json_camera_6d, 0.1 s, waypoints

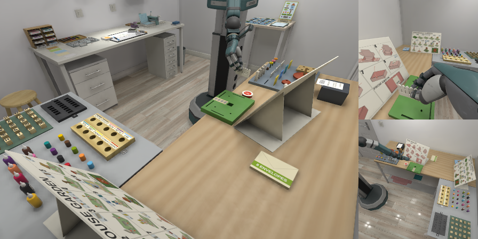R 293 -251 918, 45 88 15, -71 45 -54, 0, tips 15 38 124, 24 53 126, 6 53 125. Base. Camera 1357, -2 -79 -62
{"arm": {"position": [0.293, -0.251, 0.918], "rotation": [0.544, -0.143, -0.827, -0.707, 0.453, -0.543], "gripper": 0.000, "thumb": [0.015, 0.038, 0.124], "index": [0.024, 0.053, 0.126], "middle": [0.006, 0.053, 0.125]}, "base": [0.000, 0.000, 0.000]}

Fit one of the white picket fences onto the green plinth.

{"arm": {"position": [0.294, -0.206, 0.953], "rotation": [0.547, -0.145, -0.824, -0.702, 0.458, -0.546], "gripper": 0.000, "thumb": [0.016, 0.043, 0.123], "index": [0.023, 0.050, 0.125], "middle": [0.006, 0.051, 0.124]}, "base": [0.000, 0.000, 0.000]}
